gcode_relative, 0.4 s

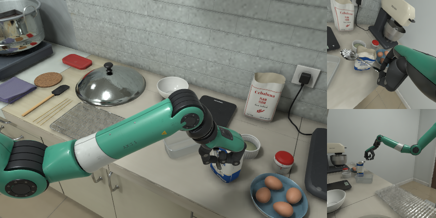R 583 -540 163, 5 8 -100, 55 -84 -4, 0, tips 25 43 133, 28 67 135, 9 55 88. Camera 79 -635 754, 68 37 -63, 48 -88 1

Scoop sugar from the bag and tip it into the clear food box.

G91 G1 X-6.7 Y68.8 Z-29.5 A-0.7 B0.8 C-11.7 S0.3
